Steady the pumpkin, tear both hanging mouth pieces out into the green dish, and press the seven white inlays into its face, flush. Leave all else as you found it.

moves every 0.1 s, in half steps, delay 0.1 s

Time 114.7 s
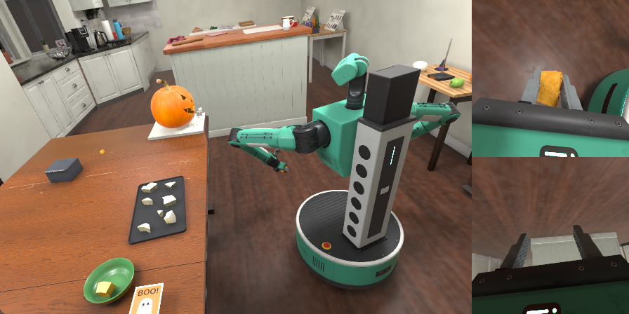C532 R697774659474570566407501464070e771670593 L558778642555576535566486426031e482665581

R500460500e500464500 L500462500e500466500
R500462500e500464500 L501462498e500466500
R500462500e500464500 L499462497e500464500
R501462498e499466497 L498464499e501466498
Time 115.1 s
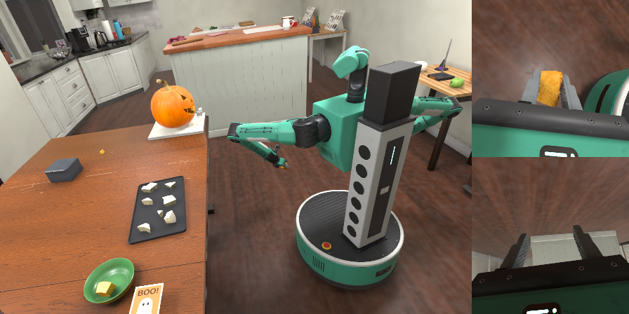C532 R696767659474571566407501463070e771664593 L558771642555576535566486426031e482659581

R501458498e500462500 L500458500e500464500
R499460497e500464500 L501462498e500466500
R499464497e500466500 L498464499e500466500
R500462500e498466499 L501464498e501468498
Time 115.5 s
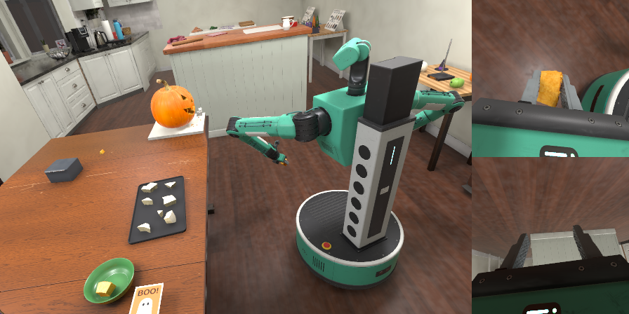C532 R696758659474571566407501463070e771654593 L558763642555576535566486426031e482649581

R500460500e499464497 L500460500e501464498
R501464498e498468495 L499464497e503468499
R501474498e498478495 L500472500e503476499
R500482500e499486497 L500482500
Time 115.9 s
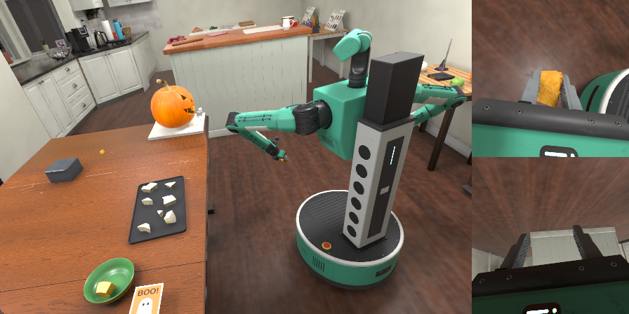C532 R697751659475571566407501464070e770648592 L558755642555576535566486426031e483642581

hold
hold
hold
R499492497 L501494498
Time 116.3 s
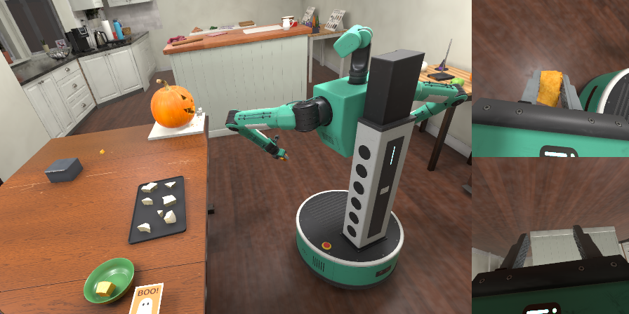C532 R697750659475571566407501464070e770647592 L558754642555576535566486426031e483642581

R499486497e500490500 L501488498e500492500
R501478498e500482500 L501478498e500482500
R501470498e500472500 L498468499e500472500
R501460498e499464502 L498462499e500464500
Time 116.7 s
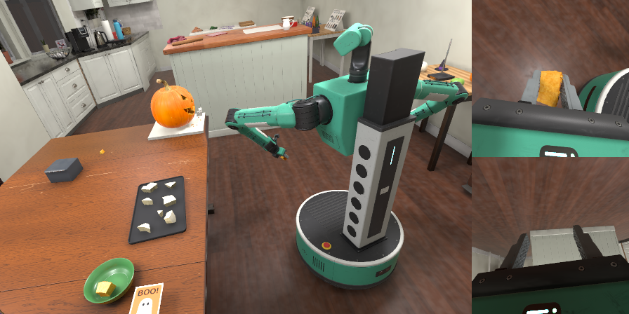C532 R697747659475570566407501464070e771645592 L558751642555576535566486426031e482639581

R500452500e500454504 L498452499e500456500
R501448498e499450506 L501448498e499452502
R499452497e500454504 L501452498e500456500
R499454497e499458502 L499456497e500458500
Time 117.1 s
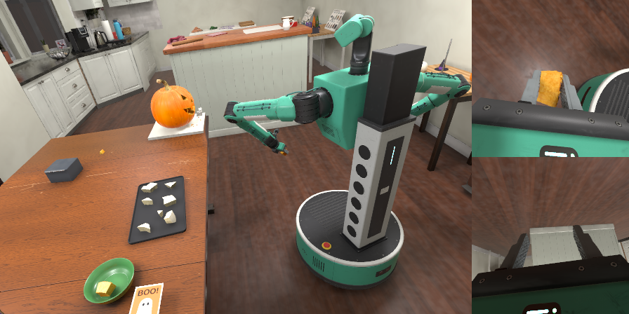C532 R697736659475570566407501463070e771633593 L558740642555576535566486426031e482628581

R500454500e500460500 L498456499e500458500
R500458500e500462500 L500458500e500462500
R499462497e498466499 L501462498e500466500
R499458497e500462500 L501458498e500462500
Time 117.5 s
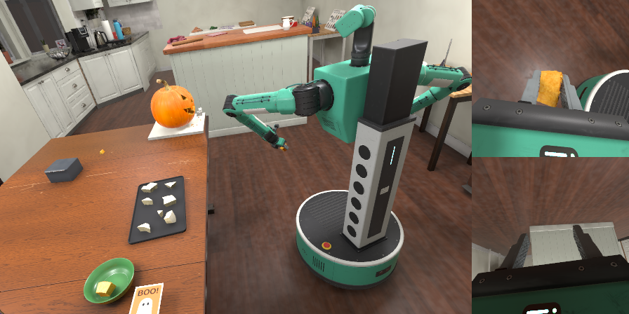C532 R696727659474570566407501464070e771624593 L558731642555576535566486426031e482619581

R501460498e500464500 L499460497e500464500
R501462498e499464502 L499462497e500466500
R498462499e499464502 L498462499e501466498
R498456499e500460500 L500456500e500462500
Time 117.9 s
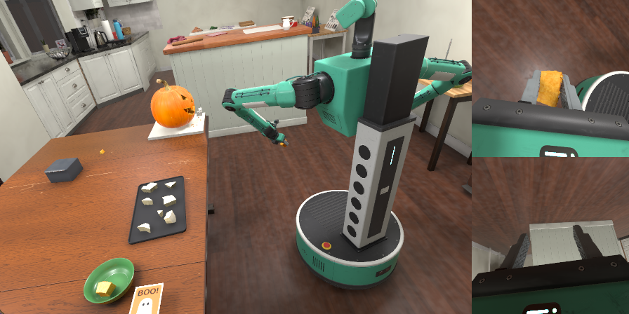C532 R696719659474570566407501463070e771616593 L558723642555576535566486426031e482611581

R501460498e499464497 L501460498e500464500
R501458498e500462500 L499458497e500462500
R499458497e500462500 L499460497e500462500
R499458497e500462500 L498458499e500462500
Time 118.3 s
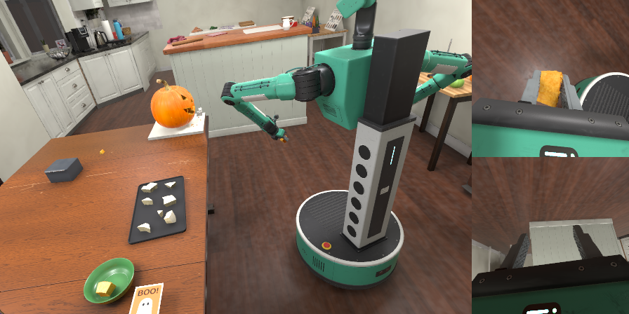C532 R696710659474570566407501463070e771607593 L558715642555576535566486426031e482602581

R501460498e498464499 L501462498e502466501
R501460498e498462499 L501460498e501464498
R499456497e500458500 L501456498e500460500
R499456497e500462500 L498458499e500460500
